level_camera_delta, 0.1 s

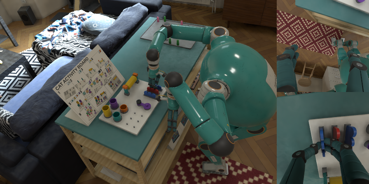R -49 1071 1063, -3 100 -2, -54 -3 -84, 1, tips 0 -10 145, 12 8 147, -12 10 146. L 41 916 693, 0 100 0, 30 0 95, 126, tips 0 75 145, 12 -74 147, -12 -74 147. Base. Camera 1923, -11 72 69, 99 14 0

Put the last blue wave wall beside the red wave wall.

R500502500500500500499t500507497i500494498m500494498 L499500500 B500500500
